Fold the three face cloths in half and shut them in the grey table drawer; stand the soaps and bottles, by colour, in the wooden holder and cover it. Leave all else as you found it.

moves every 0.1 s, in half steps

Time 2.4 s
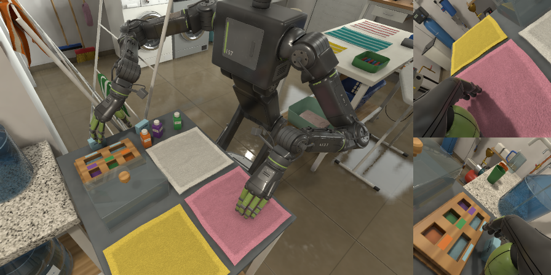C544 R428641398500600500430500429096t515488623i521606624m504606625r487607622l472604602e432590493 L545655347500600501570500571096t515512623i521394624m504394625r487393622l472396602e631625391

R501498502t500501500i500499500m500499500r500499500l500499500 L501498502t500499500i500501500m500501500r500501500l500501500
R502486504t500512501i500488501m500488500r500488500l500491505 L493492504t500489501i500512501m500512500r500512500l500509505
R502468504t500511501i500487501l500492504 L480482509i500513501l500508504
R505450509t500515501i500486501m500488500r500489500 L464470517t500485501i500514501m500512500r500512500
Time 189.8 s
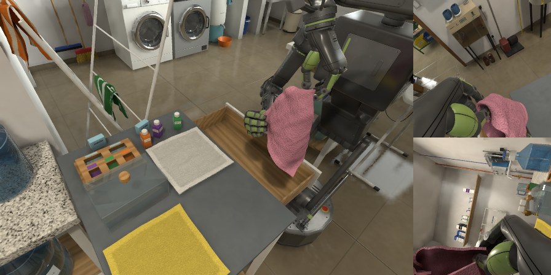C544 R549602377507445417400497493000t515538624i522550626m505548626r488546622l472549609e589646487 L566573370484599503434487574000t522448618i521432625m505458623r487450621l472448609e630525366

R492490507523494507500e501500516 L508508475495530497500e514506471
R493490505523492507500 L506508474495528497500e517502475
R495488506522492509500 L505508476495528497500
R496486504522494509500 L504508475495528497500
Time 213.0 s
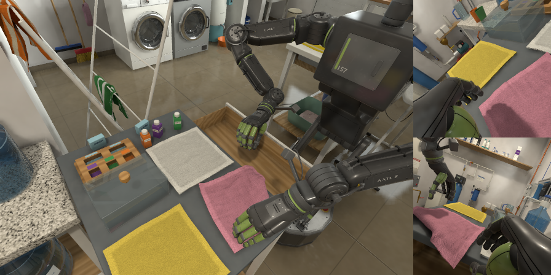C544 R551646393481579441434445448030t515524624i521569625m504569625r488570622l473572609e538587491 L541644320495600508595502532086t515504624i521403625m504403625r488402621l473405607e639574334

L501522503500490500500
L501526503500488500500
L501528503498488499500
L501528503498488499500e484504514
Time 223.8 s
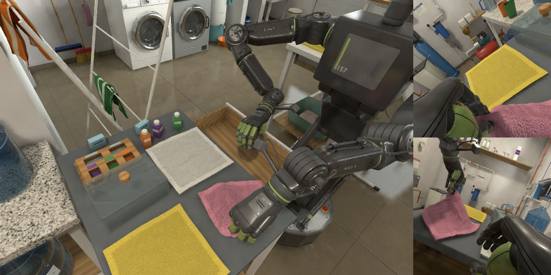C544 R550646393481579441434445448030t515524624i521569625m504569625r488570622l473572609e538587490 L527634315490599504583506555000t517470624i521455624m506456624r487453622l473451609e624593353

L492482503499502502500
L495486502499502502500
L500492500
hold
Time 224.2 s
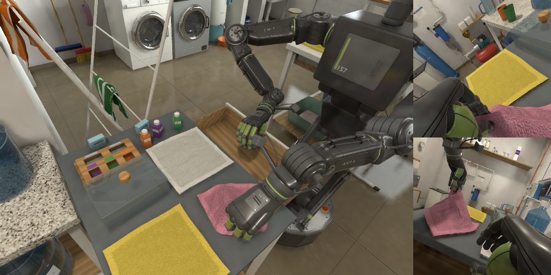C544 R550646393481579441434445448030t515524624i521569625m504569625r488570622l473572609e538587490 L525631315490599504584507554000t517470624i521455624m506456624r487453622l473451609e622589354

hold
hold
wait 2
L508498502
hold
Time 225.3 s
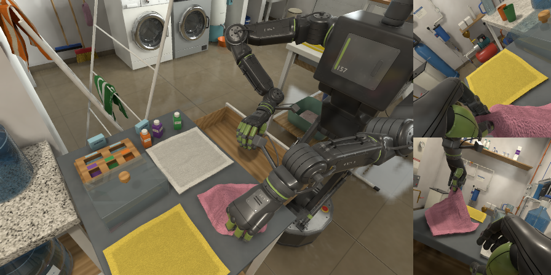C544 R550646393481579441434445448030t515524624i521569625m504569625r488570622l473572609e538587491 L525631315490599504584507554000t517470624i521455624m506456624r487453622l473451609e622590353

L511490496
L518482491500498500500
L528476485500496500500
L533474483500496500500
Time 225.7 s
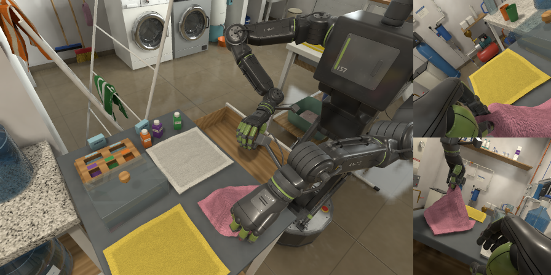C544 R550646393481579441434445448030t515524624i521569625m504569625r488570622l473572609e538587491 L527629313490599504583507555000t517470624i521455624m506456624r487453622l473451609e625592351

L537478480500496500500
L536482478499496502500
L537490476499496502500
L538498477502496501500
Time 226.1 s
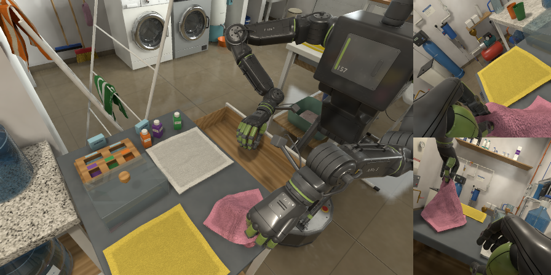C544 R551646393481579441434445448030t515524624i521569625m504569625r488570622l473572609e538587491 L535625308489599503581508558000t517470624i521455624m506456624r487453622l473451609e631596346

L539504475504496502500
L539508475505496503500e530512479
L538508474505494503500
L534512477504494502500
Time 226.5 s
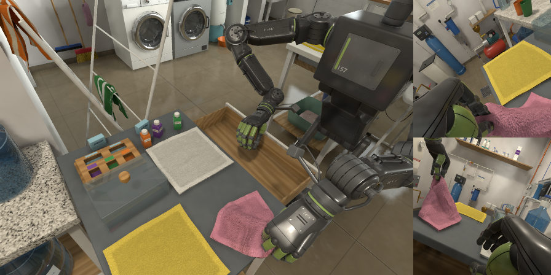C544 R550646393481579441434445448030t515524624i521569625m504569625r488570622l473572609e538587491 L542627303487599505579507560000t517470624i521455624m506456624r487453622l473451609e638599341

L528518480504498502500
L524524483504500502500
L521530486504500502500
L519536489504500502500
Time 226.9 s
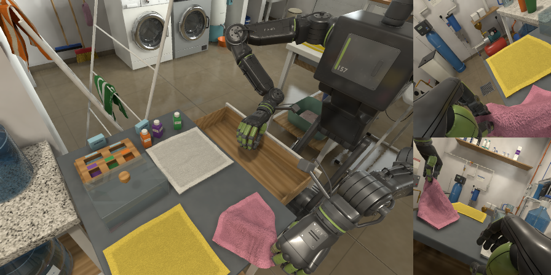C544 R551646393481579441434445448030t515524624i521569625m504569625r488570622l473572609e538587490 L547631299486599507578507562000t517470624i521455624m506456624r487453622l473451609e642603340

L517540488
L514542489502500501500
L511542492503500499500
L510538494503500499500
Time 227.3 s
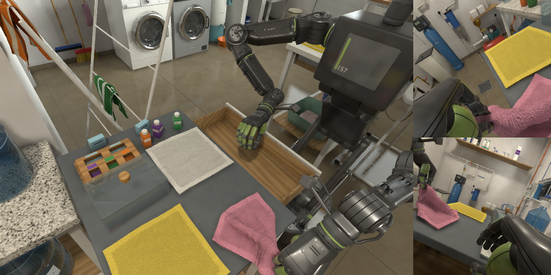C544 R551646393481579441435445448030t515524624i521569625m504569625r488570622l473572609e538587490 L550642296486598510578505562000t517470624i521455624m506456624r487453622l473451609e644606341

L508540497
L506538496501500498500
L504530497
L503520499
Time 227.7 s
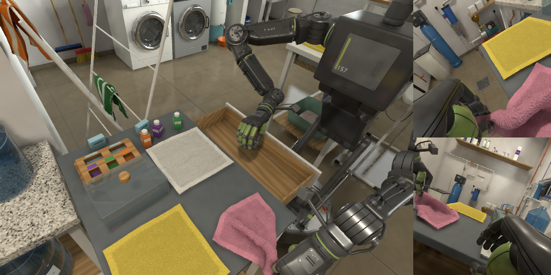C544 R551646393481579441435445448030t515524624i521569625m504569625r488570622l473572609e538587490 L551650295486598511578504562000t517470624i521455624m506456624r487453622l473451609e643607342

L504510502
hold
hold
L502498501
L502496501
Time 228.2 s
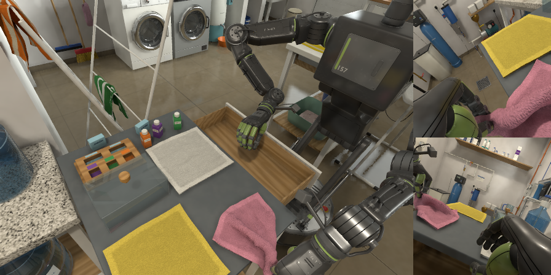C544 R551646393481579441435445448030t515524624i521569625m504569625r488570622l473572609e538587490 L552652294487598511578504562000t517470624i521455624m506456624r487453622l473451609e643608342

L501488503
L504478502
L504466502498500499500
L504456502
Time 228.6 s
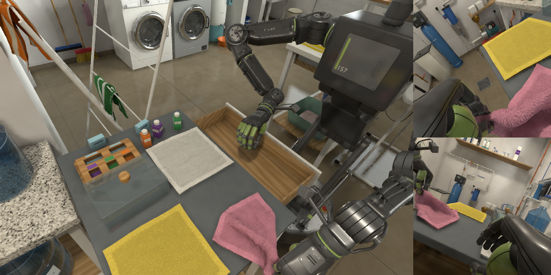C544 R551646393481579441435445448030t515524624i521569625m504569625r488570622l473572609e538587490 L551647295487599510578504562000t517470624i521455624m506456624r487453622l473451609e644607341

L503452504498500499500
L505454503499500497500
L505456503499500497500
L503454504498500499500
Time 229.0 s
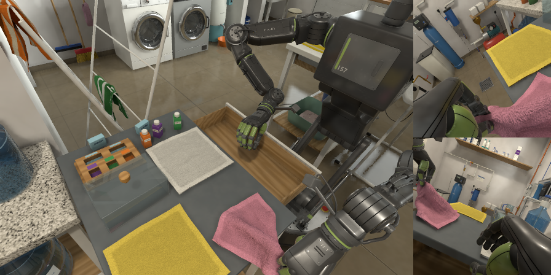C544 R551646393481579441434445448030t515524624i521569625m504569625r488570622l473572609e538587490 L552639295488599509578503562000t517470624i521455624m506456624r487453622l473451609e644604340

L503452504498500499500
L504454502499500497500
L504452502497500496500
L503454504
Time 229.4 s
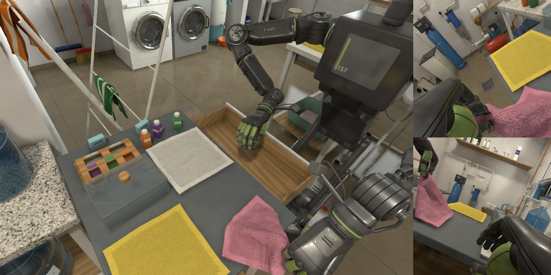C544 R551646393481579441434445448030t515524624i521569625m504569625r488570622l473572609e538587490 L552628295490599507578503562000t517470624i521455624m506456624r487453622l473451609e643600338

L503454504498500499500
L504456502498500499500
L504462502
L503472504
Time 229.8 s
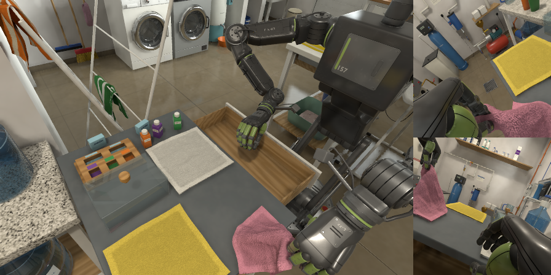C544 R551646393481579441435445448030t515524624i521569625m504569625r488570622l473572609e538587490 L552620295491599506578503562000t517470624i521455624m506456624r487453622l473451609e642597337

L503486504
hold
hold
hold
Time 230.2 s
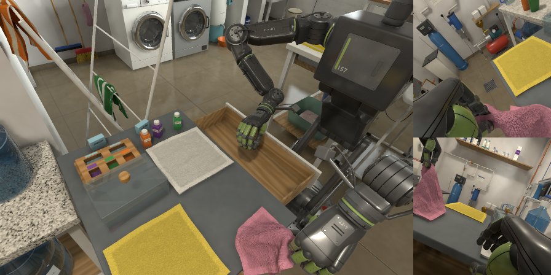C544 R551646393481579441434445448030t515524624i521569625m504569625r488570622l473572609e538587490 L552619295491599507578503562000t517470624i521455624m506456624r487453622l473451609e642596337

hold
hold
L499496502
hold
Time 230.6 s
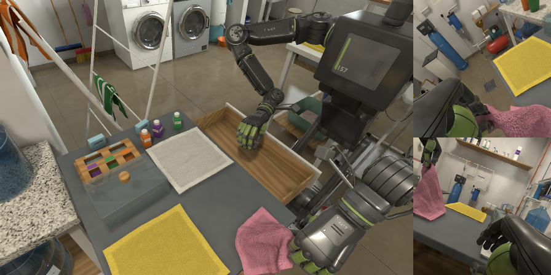C544 R551646393481579441435445448030t515524624i521569625m504569625r488570622l473572609e538587490 L552619295491599507578503562000t517470624i521455624m506456624r487453622l473451609e642596337

hold
hold
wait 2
R502490505496496496500t500495500i500505500m500505500r500505500l500505500 L504482506
R502482510494494490500 L504464513498500504500
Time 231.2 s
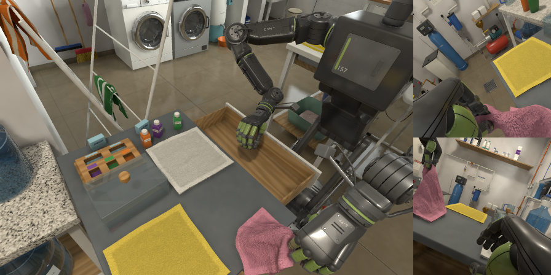C544 R551646393483578440434446448032t515523624i521570625m504570625r488571622l472573609e538587492 L552618295491599507578503562000t517470624i521455624m506456624r487453622l473451609e642595337

R501472516490490484500 L505442521497500505500e507486490
R502466519487486480500m500502500 L507432526497500505500
R501464521487486478500 L508426529497500505500
R502466519485486477500 L506428532496500507500
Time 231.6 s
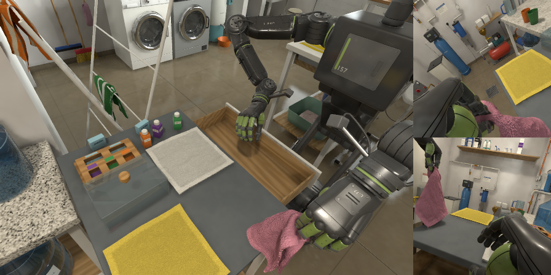C544 R551639397499574433432451446040t515519624i521574625m504574625r488575622l472577609e539582504 L553604300486599504578508562000t517470624i521455624m506456624r487453622l473451609e643593335

R500468513485486477500 L507434530496500507500
R499472511485486477500 L507440530497500505500
R498474508485488477500 L508444533499502506500
R499478506486490475500 L509448536499504506500
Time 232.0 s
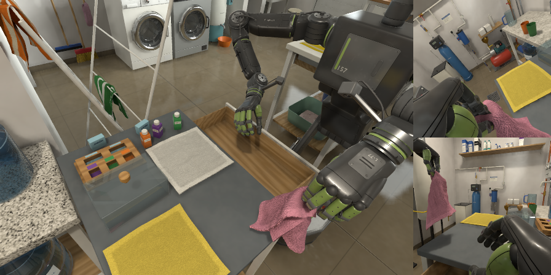C544 R551633399519565426429457444040t515519624i521574625m504574625r488575622l472577609e542581514 L554591307481598502578514561000t517470624i521455624m506456624r487453622l473451609e643591335

R498478504484492474500 L511452537499506506500
R499478502481492475500 L513456538499508506500
R499480502481494475500 L513458540500510504500
R500482500481494475500 L514460543500510504500
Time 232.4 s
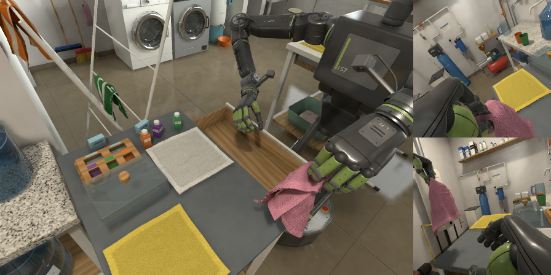C544 R551628399534550420425463445040t515519624i521574625m504574625r488575622l472577609e545585520 L556581315477597502580517557000t517470624i521454624m506456624r487453622l473451609e643589334

R500482500482494473500 L513460545501510507500
R500484500484496474500 L514464543502510505500
R500484500482496473500e503512499 L515466546500510504500
R502484501481494475500 L515466546499510506500
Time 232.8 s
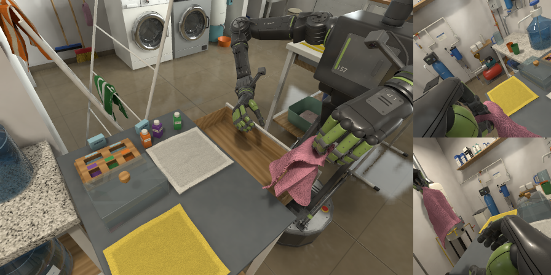C544 R551624399545531416421471446040t515519624i521574625m504574625r488575622l472577609e547589521 L558574325473596504584521551000t517470624i521454624m506456624r487453622l473451609e643589334

R502486501481494475500 L515468546499508506500
R500488500482494473500 L517468546502508505500
R503488499482494473500 L515468546502510505500
R503488499482494473500 L515468546500510504500
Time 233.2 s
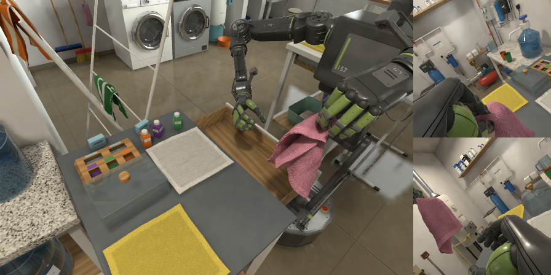C544 R551621399554507416418480446040t515519624i521574625m504574625r488575622l472577609e546591519 L561566336469595506586525545000t517470624i521454624m506456624r487453622l473451609e642588335

R503492499481496475500 L516470544500510504500
R504492497478500478500 L514470543502512505500
R507492495478502478500 L514472543502512505500
R508492493478502478500 L514472543500512504500
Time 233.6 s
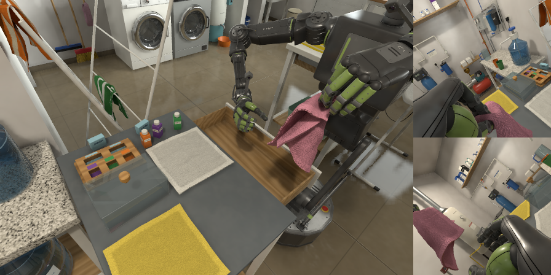C544 R552619399554487417416486448040t515519624i521574625m504574625r488575622l472577609e546595516 L563561345466594509588528538000t517469624i521454624m506456624r487453622l473451609e640586336

R510494489478502478500 L517472542500512504500
R511494487479502479500 L516472544502512505500e503484495
R512494486479502479500e499528466 L514474543502512505500e510478489
R513494484478502478500 L515474541502512505500e503480495
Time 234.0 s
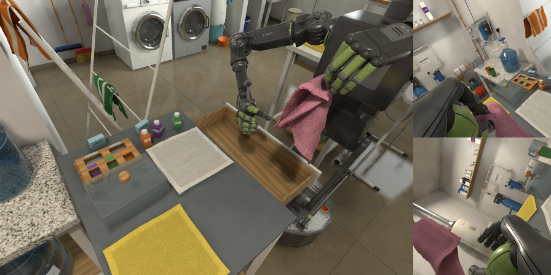C544 R553617396548462421413492451040t515519624i521574625m504574625r488575622l472577609e546602510 L566555356464592513590531529000t517469624i521454624m506456624r487453622l473451609e640583335

R513496484479500476500 L517476542503512504500e503480495
R513496484480500477500 L516478544501512503500e505478494
R511496487482502482500 L513482536500510504500e504484496
R509496491487502487500 L510486525
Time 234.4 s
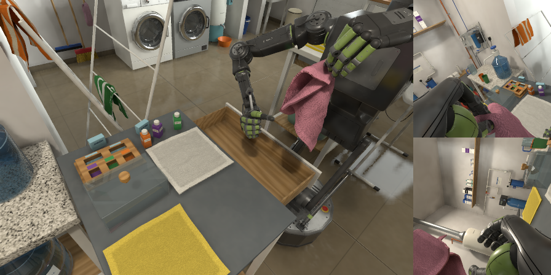C544 R555616393540444427412499452040t515519624i521574625m504574625r488575622l472577609e548609503 L569551364462591516591534523000t518469624i521454624m506456624r487453622l473451609e640579334

L505494512502504501500
hold
hold
R503498499
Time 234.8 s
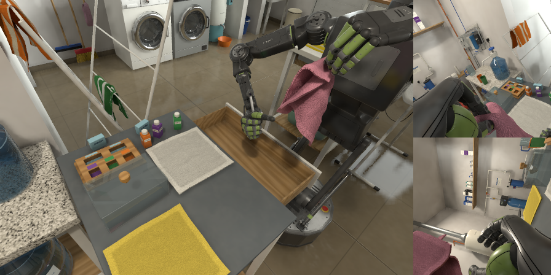C544 R555616393539443428412500452040t515519624i521574625m504574625r488575622l472577609e548611501 L569550365462591517592534522000t518469624i521454624m506456624r487453622l473451609e640578334

hold
hold
hold
R502498501
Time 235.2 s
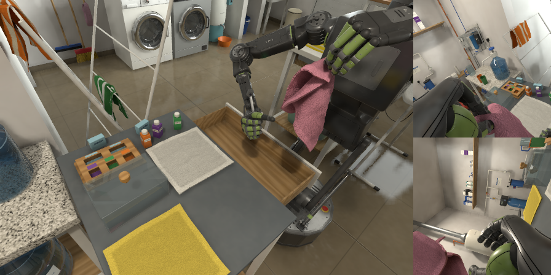C544 R555616393539443428412500452040t515519624i521574625m504574625r488575622l472577609e548611501 L569550365462591517592534522000t518469624i521454624m506456624r487453622l473451609e640578334

hold
hold
hold
hold
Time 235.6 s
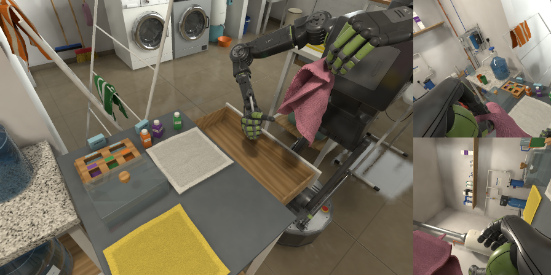C544 R555616393539443428412500452040t515519624i521574625m504574625r488575622l472577609e548611501 L569550365462591517592534522000t518469624i521454624m506456624r487453622l473451609e640579334

hold
hold
hold
hold
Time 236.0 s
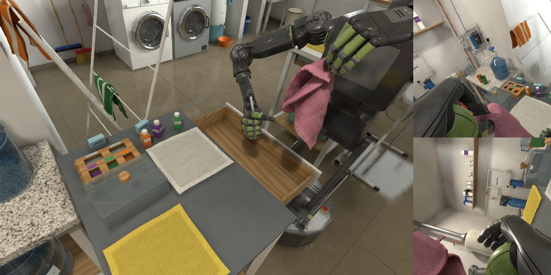C544 R555616393539443428412500452040t515519624i521574625m504574625r488575622l472577609e548611501 L569550365462591517592534522000t518469624i521454624m506456624r487453622l473451609e640579334

hold
hold
hold
hold
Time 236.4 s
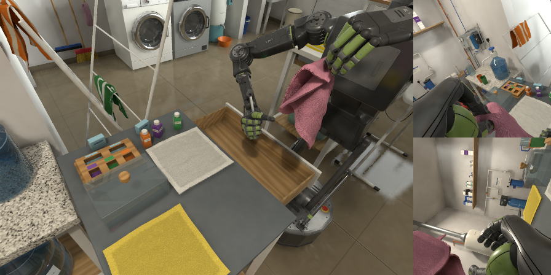C544 R555616393539443428412500452040t515519624i521574625m504574625r488575622l472577609e548611501 L569550365462591517592534522000t518469624i521454624m506456624r487453622l473451609e640578334

hold
hold
hold
hold
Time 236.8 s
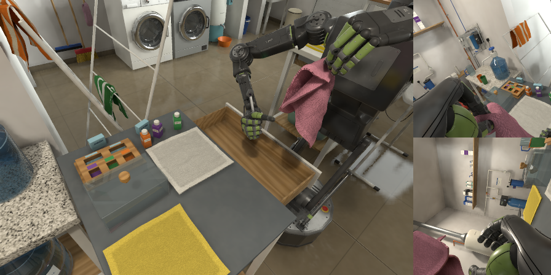C544 R555616393539443428412500452040t515519624i521574625m504574625r488575622l472577609e548611501 L569550365462591517592534522000t518469624i521454624m506456624r487453622l473451609e640578334

hold
hold
hold
hold
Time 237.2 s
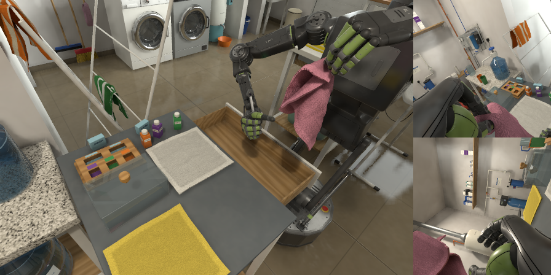C544 R555616393539443428412500452040t515519624i521574625m504574625r488575622l472577609e548611501 L569550365462591517592534522000t518469624i521454624m506456624r487453622l473451609e640578334

hold
hold
hold
hold
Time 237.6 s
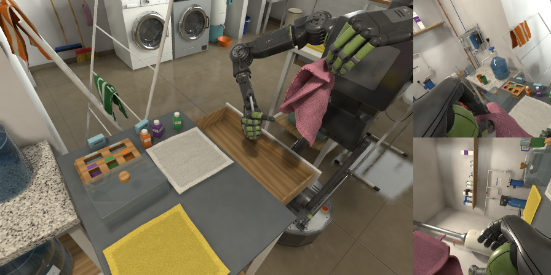C544 R555616393539443428412500452040t515519624i521574625m504574625r488575622l472577609e548611501 L569550365462591517592534522000t518469624i521454624m506456624r487453622l473451609e640578334

hold
hold
hold
hold
